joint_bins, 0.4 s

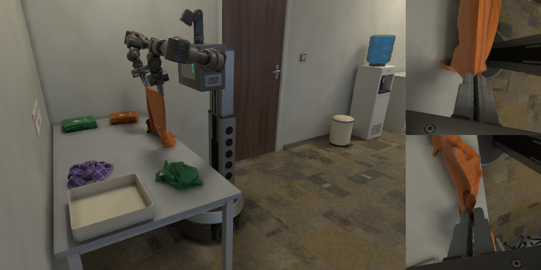R joints 113 39 -101 129 -59 29 98, 371 -149 1129, -24 33 -91, -97 -6 24, 4. L joints 104 37 -88 131 -67 26 103, 363 124 1129, -23 -35 -91, -97 3 23, 3. Torso joints 809. Base. Camera 840 1627 1454, -41 -84 -36, -89 45 -2

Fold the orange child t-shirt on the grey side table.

114 121 119 105 126 107 101 14 118 125 112 106 129 105 98 14 127 128 128 128
